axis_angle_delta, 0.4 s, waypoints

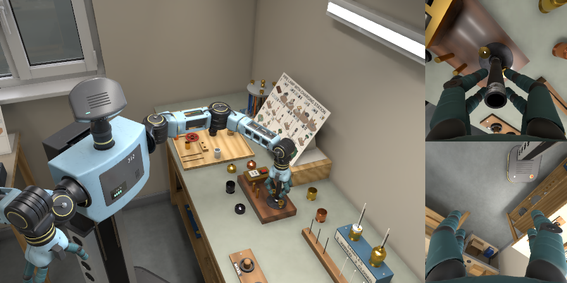R 271 -389 425, 0 0 -100, 0 100 0, 112, tips 19 -66 131, 19 66 131, -19 66 131, -19 -66 131. L 522 438 123, 0 0 -100, 100 6 0, 25, tips 19 20 131, 19 -21 132, -19 -21 131, -19 21 131. Base. Camera 835 -630 1175, -41 69 -59, 86 51 0

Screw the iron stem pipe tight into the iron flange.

right position: 0.0 0.0 0.0; rotation: 0.14 -0.99 -0.05 0.1
left position: 1.6 1.1 -0.1; rotation: 0.00 0.00 1.00 62.9; gripper: 2.5; thumb: 0.0 0.0 0.0; index: 0.0 0.0 0.0; middle: 0.0 0.0 0.0; ring: 0.0 0.0 0.0
base: 0.0 0.0 0.0
